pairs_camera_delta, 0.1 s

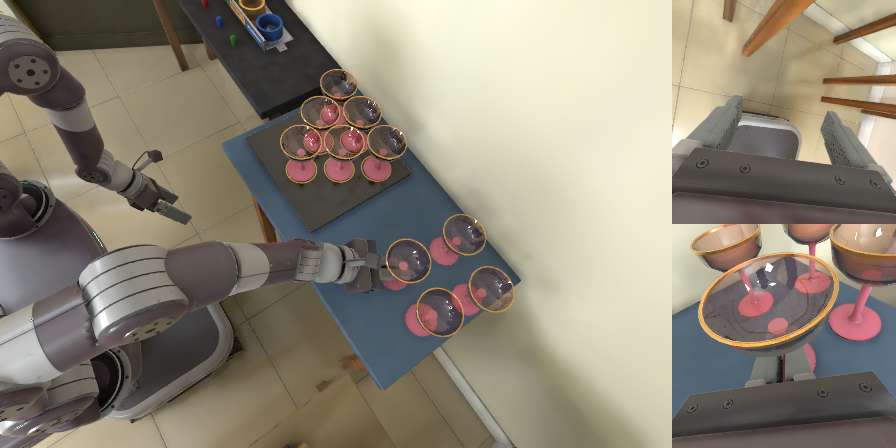R 131 95 713, 86 14 49, 6 93 -37, 9. L -427 -42 940, 44 39 81, 60 54 -59, 94. Base. Camera 1515, 9 -38 -92

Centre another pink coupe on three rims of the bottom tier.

R: position x=+0 y=-2 z=-3 grip=-2 | L: position x=+0 y=+0 z=+0 | base forward=+0 left=+0 turn_left=+0.0
